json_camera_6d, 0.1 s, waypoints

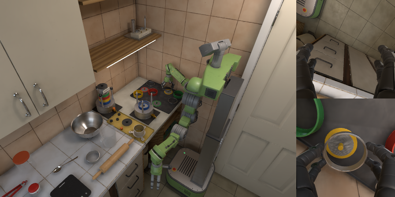R 213 -118 1972, -1 77 64, -99 10 -13, 81, tips 19 -50 147, 18 48 147, -18 48 147, -18 -50 147. L 51 499 1159, 0 77 63, -13 63 -77, 126, tips 18 74 147, 18 -74 147, -18 -74 147, -18 74 147. Base. Camera 1221, 0 -77 -63
{"right": {"position": [0.213, -0.118, 1.972], "rotation": [0.161, 0.631, -0.759, -0.987, 0.097, -0.129], "gripper": 0.081, "thumb": [0.019, -0.050, 0.147], "index": [0.018, 0.048, 0.147], "middle": [-0.018, 0.048, 0.147], "ring": [-0.018, -0.050, 0.147]}, "left": {"position": [0.051, 0.499, 1.159], "rotation": [0.991, 0.084, -0.105, -0.134, 0.629, -0.766], "gripper": 0.126, "thumb": [0.018, 0.074, 0.147], "index": [0.018, -0.074, 0.147], "middle": [-0.018, -0.074, 0.147], "ring": [-0.018, 0.074, 0.147]}, "base": [0.000, 0.000, 0.000]}

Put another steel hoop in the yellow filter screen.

{"right": {"position": [0.223, -0.113, 1.973], "rotation": [0.179, 0.621, -0.763, -0.984, 0.115, -0.137], "gripper": 0.066, "thumb": [0.018, -0.036, 0.146], "index": [0.018, 0.028, 0.146], "middle": [-0.018, 0.027, 0.146], "ring": [-0.018, -0.025, 0.145]}, "left": {"position": [0.051, 0.499, 1.159], "rotation": [0.991, 0.082, -0.102, -0.131, 0.628, -0.767], "gripper": 0.126, "thumb": [0.018, 0.074, 0.147], "index": [0.018, -0.074, 0.147], "middle": [-0.018, -0.074, 0.147], "ring": [-0.018, 0.074, 0.147]}, "base": [0.000, 0.000, 0.000]}
